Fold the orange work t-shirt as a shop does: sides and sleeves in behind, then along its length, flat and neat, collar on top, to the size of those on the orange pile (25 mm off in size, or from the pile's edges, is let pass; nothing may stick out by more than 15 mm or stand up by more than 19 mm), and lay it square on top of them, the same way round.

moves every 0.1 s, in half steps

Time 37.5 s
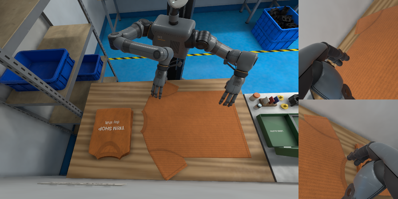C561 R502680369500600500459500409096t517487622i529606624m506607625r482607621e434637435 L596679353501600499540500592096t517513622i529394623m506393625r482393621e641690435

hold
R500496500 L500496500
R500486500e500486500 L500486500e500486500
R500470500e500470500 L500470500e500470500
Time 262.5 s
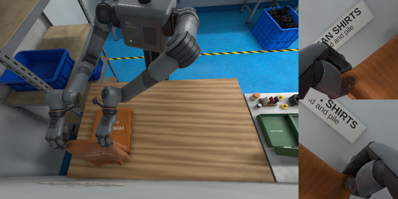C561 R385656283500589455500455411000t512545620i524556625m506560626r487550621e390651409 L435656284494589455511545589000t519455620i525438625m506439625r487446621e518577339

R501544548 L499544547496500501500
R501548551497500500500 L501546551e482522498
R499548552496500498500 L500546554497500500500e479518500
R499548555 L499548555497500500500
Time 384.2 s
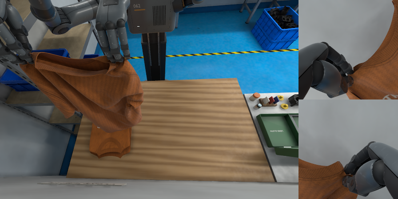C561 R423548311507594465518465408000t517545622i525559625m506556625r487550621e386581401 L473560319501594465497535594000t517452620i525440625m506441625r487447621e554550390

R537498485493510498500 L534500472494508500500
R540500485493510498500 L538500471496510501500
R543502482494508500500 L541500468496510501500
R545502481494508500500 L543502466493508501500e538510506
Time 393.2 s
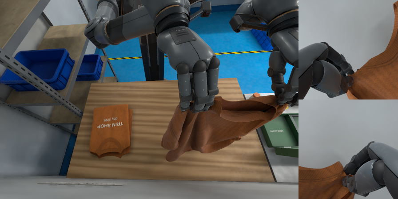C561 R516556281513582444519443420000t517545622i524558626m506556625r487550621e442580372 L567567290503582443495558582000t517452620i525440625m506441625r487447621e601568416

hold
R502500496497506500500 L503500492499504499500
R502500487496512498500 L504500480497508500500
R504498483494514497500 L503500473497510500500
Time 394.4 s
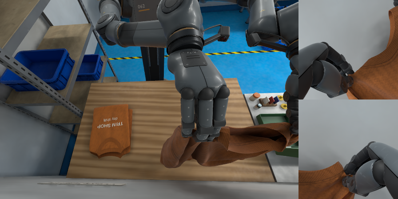C561 R516557267504576435505435424000t517545622i524558626m506556625r487550621e454578373 L568567273493577437508563577000t517452620i525440625m506441625r487447621e592571406

R499532463496500498500 L499508455494502500500
R498538480 L498520453494500500500
R499538501 L498530456494500500500
R499542520 L498540474
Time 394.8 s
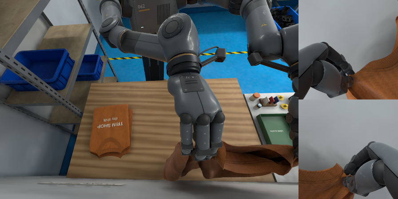C561 R516565262504575434504434425000t517545622i524558626m506556625r487550621e455582373 L568572262492575434509566574000t517452620i525440625m506441625r487447621e582574398

R497546532 L499542499e511518503
R498546540503500500500e455532492 L502548523500498500500
R502544541t503518492i499483493m500492496 L505550538501498501500
R504542543503500500500t504522489i498481492m500491495 L502550544503500500500
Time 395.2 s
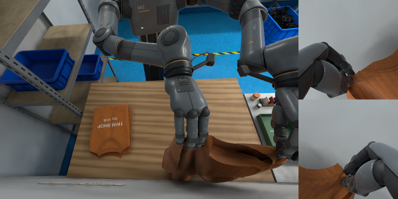C561 R515576269504575434504434425000t517545622i524558626m506556625r487550621e446590371 L567583265493575434508566575000t517452620i525440625m506441625r487447621e588580401

R504542543503500500500t504526487i498479491m500489495 L501546543
R498542542504500502500t505529484i498477489m500488494 L500546544503502500500
R497542544t506532481i498475488m500487493 L498548545
R498540545503500500500t506534479i498474487m500486493 L499544547503500500500
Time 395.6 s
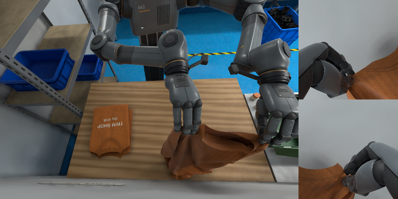C561 R516585279504576436505436424000t517546622i524558625m506556625r487550621e439597372 L568593275493576436509565576000t517452620i525440625m506441625r487447621e598587409

R501540548503500500500 L501544551
R502540550503500500500 L502542552503500500500
R501538548503500500500 L502544552e532516538
R499538547503500500500 L501542551e529514538
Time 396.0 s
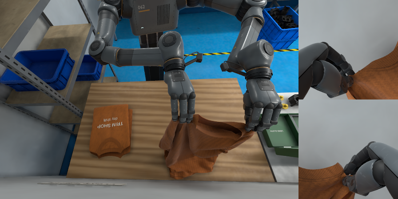C561 R516594289504578437505437423000t517546622i524558625m506556625r487550621e434604373 L568603286494577437509563577000t517452620i525440625m506441625r487447621e606593417

R499540547503500500500 L499542550504502502500e525518536
R501542545t506531481i498475488m500487493 L501544548e522522536
R500540544503500500500t506532481 L502542547503500500500e521520538
R500540544504500502500t505526486i498478490m500489494 L501544548503500500500e520514536
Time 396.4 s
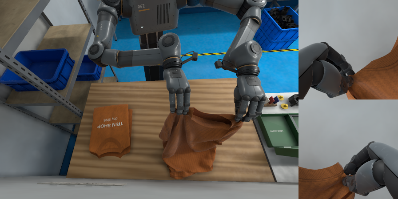C561 R516602298504578438505438422000t517546622i524558625m506556625r487550621e430610375 L568611295493578438509562578000t517452620i525440625m506441625r487447621e611598426

R501538543504500502500t503520491i499482493m500491496 L501542545503500500500e518512538
R500538541t502514494i499486494m500493496 L500540544503500500500e514516533
R500538541503502500500 L500540544503500500500
R500536541504502499500 L501540543503500500500
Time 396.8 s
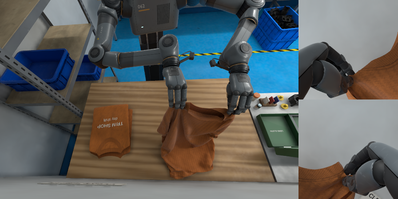C561 R516612308504580440504440420000t517546622i525559625m506557625r487550621e428615377 L568622306493580440509560579000t517452620i525440625m506441625r487447621e615601434

R501536540i499485495 L501538540503500500500
R501534537503500500500m500492497 L501536540504500499500
R500534535504500502500e493514507 L501536540
R499532534e491510505 L500534538503500500500
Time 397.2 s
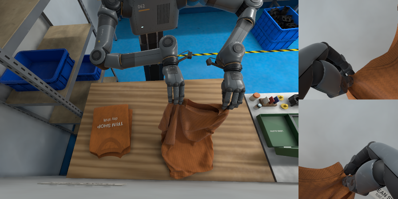C561 R516619316504581442504441419000t517546622i525559626m506556625r487550621e427620379 L568629314494581442510559580000t517452620i525440625m506441625r487447621e617604441

R499530534503500500500 L501534537
R500530533503500500500 L501532534503500500500
R501530531 L500530533503500500500
R500526530503500500500 L499528531503500500500
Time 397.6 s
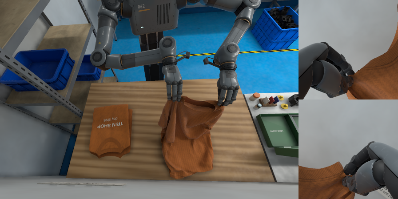C561 R516626323503582443505443418000t517545622i524558626m506556625r487550621e426623381 L568637322494582443509557582000t517452620i525440625m506441625r487447621e618606447

R499524528 L500528530503500500500
R500524527503500500500 L500526527503500500500
R500522524503500500500 L500524524503500500500
R500520521503500500500 L500520524503500500500
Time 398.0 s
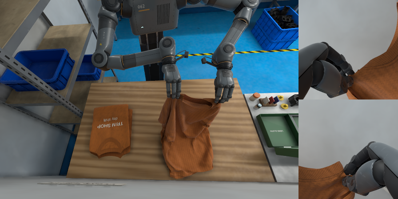C561 R516632330503583445505445417000t517545622i524558626m506556625r487550621e425627383 L568643329494583445509555583000t517452620i525440625m506441625r487447621e619608452

R501516518 L500518521
R500510511 L500512511
L500504503
hold
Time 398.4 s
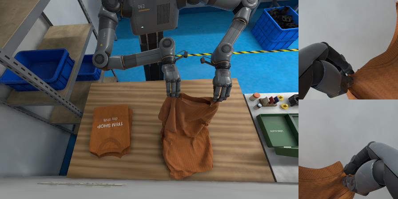C561 R516635332503584445505445416000t517545622i524558626m506556625r487550621e425628383 L568646332494584446509555583000t517452620i525440625m506441625r487447621e619609454

R500498500
hold
hold
hold
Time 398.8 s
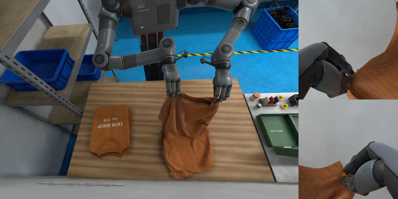C561 R516635332503584445505445416000t517545622i524558626m506556625r487550621e425628383 L568646331494584446509555583000t517452620i525440625m506441625r487447621e619609454

hold
hold
hold
hold
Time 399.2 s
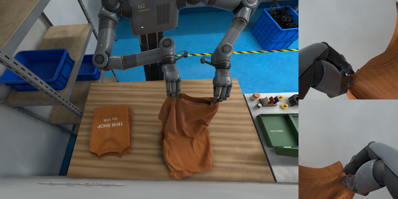C561 R516635332503584445505445416000t517545622i524558626m506556625r487550621e425628383 L568646331494584446509555583000t517452620i525440625m506441625r487447621e619609454

hold
hold
hold
hold
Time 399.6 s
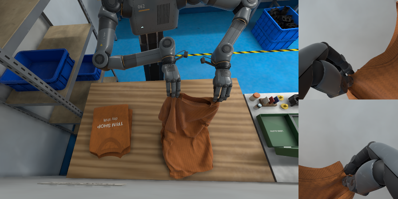C561 R516635332503584445505445416000t517545622i524558626m506556625r487550621e425628383 L568646331494584446509555583000t517452620i525440625m506441625r487447621e619609454

hold
hold
hold
hold
hold
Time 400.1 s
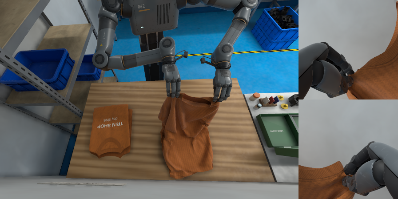C561 R516635332503584445505445416000t517545622i524558626m506556625r487550621e425628383 L568646331494584446509555583000t517452620i525440625m506441625r487447621e619609454

hold
hold
hold
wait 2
B496500493
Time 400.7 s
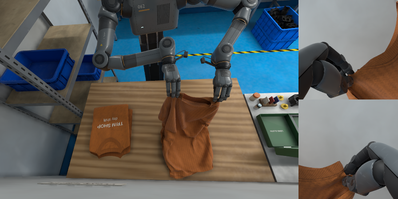C561 R516635332503584445505445416000t517545622i524558626m506556625r487550621e425628383 L568646331494584446509555583000t517452620i525440625m506441625r487447621e619609454

B489500478
L497498503 B481501460
R493494507 L493494507 B474501445
B469502438
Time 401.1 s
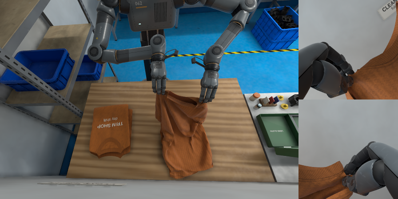C561 R501635337497584446496445416000t517545622i524558626m506556625r487550621e415628398 L552647331488584447518554582000t517452620i525440625m506441625r487447621e616609448

R494498505 L496496504 B467502435
L499498501500502500500 B469502437
B473502446
L506502497m500514494 B479501458
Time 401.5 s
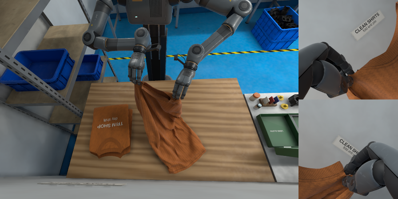C561 R470634354486584447479445419000t517545622i524558626m506556625r487550621e400628428 L519646337477584451536555576000t517452620i525440625m506441625r487447621e607609438

R503500497 B487501475
R503500497 L503502497 B495500492
R504502496 L504502496
Lr500501500
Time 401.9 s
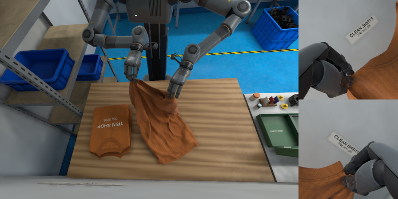C561 R467635357485584447476445420000t517545622i524558626m506556625r487550621e398628435 L516646338476584451537554575000t517452620i525440625m506441625r487447621e605608436

hold
hold
L498498504
R499498501
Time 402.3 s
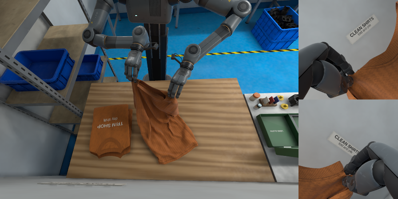C561 R467635357485584447476445420000t517545622i524558626m506556625r487550621e399628435 L516646339476584451537554575000t517452620i525440625m506441625r487448621e605608437

Re497492497 L500500500500498500500
hold
hold
hold
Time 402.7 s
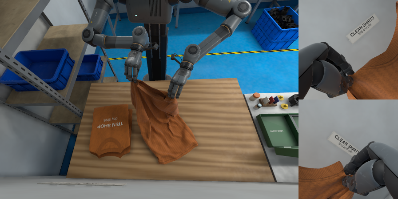C561 R468635356485584447476445420000t517545622i524558626m506556625r487550621e398627435 L516646338476584451537554575000t517452620i525440625m506441625r487448621e605609437

hold
hold
hold
R497500497 L497500497 B499500501
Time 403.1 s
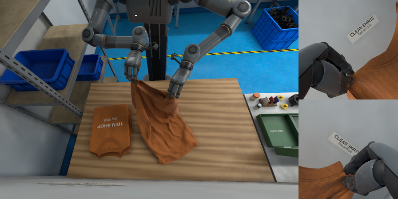C561 R467635356485584447476445420000t517545622i524558626m506556625r487550621e398627435 L516646338476584451537554575000t517452620i525440625m506441625r487448621e605609436

R496498496 L496500496 B498500503
R495498494 L493498493500502500500 B496500505
R492498491500502500500 L491498490 B494500508
R489498488 L489500485 B493500510
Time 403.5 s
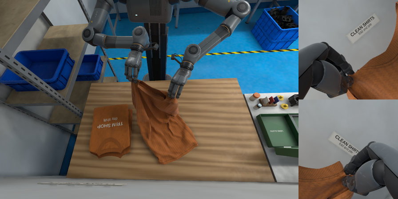C561 R468635356485584448477445419000t517545622i524558626m506556625r487550621e399627435 L516646338476584451537554576000t517452620i525440625m506441625r487448621e605609438

R488498487500502500500 L485498481500502500500 B491500512
R481500482500504500500 L480498478500504500500 B490500513
R477500481 L473500476500504500500 B488500514
R473500479499504499500 L469498472499504499500 B487500515
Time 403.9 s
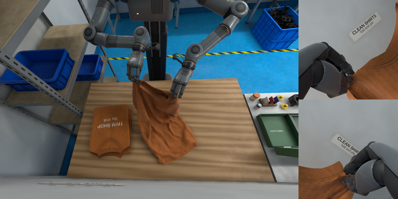C561 R470635355486584447478446419000t517545622i524558626m506556625r487550621e401626437 L519646338477584451535554576000t517452620i525440625m506441625r487448621e605611441

R470498479497506500500 L464498470500506500500 B486500517
R466498477499506501500 L462498467499506501500 B486500518
R466500474500506500500e487488501 L462500464499506501500 B485500519
R463500474500508500500 L459500464500506500500 B484500519
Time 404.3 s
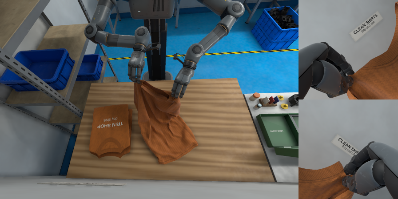C561 R472635355487584447479445419000t517545622i524558626m506556625r487550621e403625439 L521646338477584450534554577000t517452620i525440625m506441625r487448621e602614445

R460500474500508500500 L455498463500508500500 B484500519
R459498476500506500500 L453498464499508499500 B484500519
R459498476500506500500 L453498464499508499500 B484500519
R459500476500508500500 L456498464500506500500 B484500519
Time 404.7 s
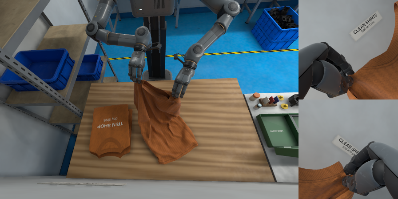C561 R473634355487584447479445419000t517545622i524558626m506556625r487550621e404624442 L522646339478584450535554576000t517452620i525440625m506441625r487448621e599615449

R460500474500508500500 L456500464500506500500 B485500519
R461500476500506500500 L455500465500508500500 B485500518
R463500480500506500500e484490504 L456500467500508500500 B486500516
R461500481500508500500e484488504 L456498470500506500500 B487500515
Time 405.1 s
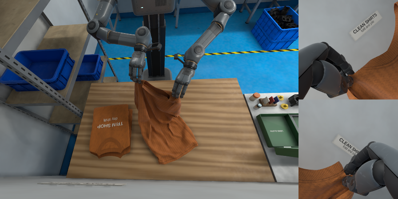C561 R473635355487584447479445419000t517545622i524558626m506556625r487550621e406623445 L522646339478584451535554577000t517452620i525440625m506441625r487448621e594614452

R463498483499508501500 L459498473499506501500 B489500513
R464500484500506500500 L461500476499506501500 B490500512
R469500487500504500500 L467500479500504500500 B492500510
R475498490500504500500 L471500483500504500500 B493500508
